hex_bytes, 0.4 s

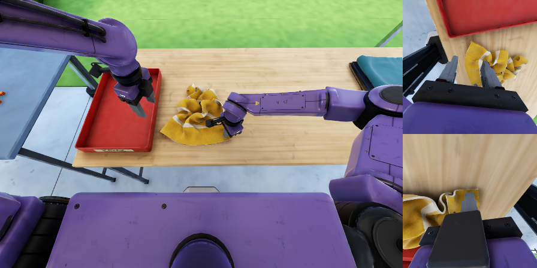R 114 603 291, 0 100 0, 41 0 -91, 0. L -181 404 296, 0 100 0, 34 0 94, 54. Base. Head 0 64. Camera 626, 0 90 44, 100 0 0

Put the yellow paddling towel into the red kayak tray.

7FC80982B800800800FFD8008008008008008006D3800800800800800
